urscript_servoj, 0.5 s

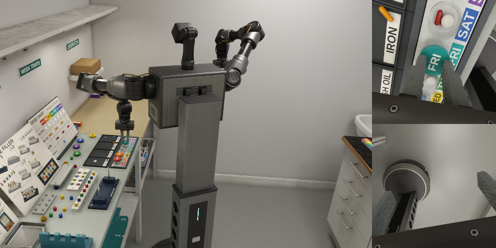R joints -34 136 28 103 -66 32 135, 484 -446 1287, 0 0 -100, 0 -100 0, 110. L joints 82 33 -116 113 -64 -18 -36, 420 231 961, 0 0 -100, -41 -91 0, 22. Torso joints 921. Base. Camera -1455 694 1932, 83 -39 -41, -40 -91 5
servoj([-0.5930, 2.3758, 0.4941, 1.7977, -1.1466, 0.5622, 2.3565]) # right
rq_move(0) # right
servoj([1.4364, 0.5739, -2.0190, 1.9764, -1.1219, -0.3059, -0.6323]) # left
rq_move(204) # left
set_torso([0.921])
set_base([0.000, 0.000, 0.0000])

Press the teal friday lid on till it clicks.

servoj([-0.6000, 2.3813, 0.4952, 1.7892, -1.1447, 0.5652, 2.3548]) # right
servoj([1.4006, 0.5666, -2.0250, 1.9304, -1.0951, -0.3206, -0.6718]) # left
